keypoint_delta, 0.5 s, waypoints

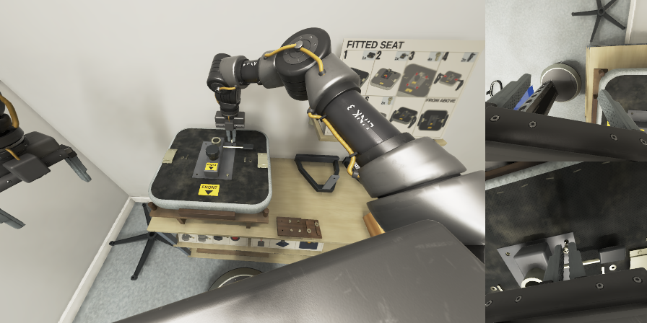R -47 471 528, 0 100 0, 100 0 -6, 10. L -388 300 159, -9 99 -14, 33 16 93, 110. Base. Head -15 50. Camera 753, 0 77 64, 100 0 0

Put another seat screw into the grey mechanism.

R500512499509499500490499501 L500500500
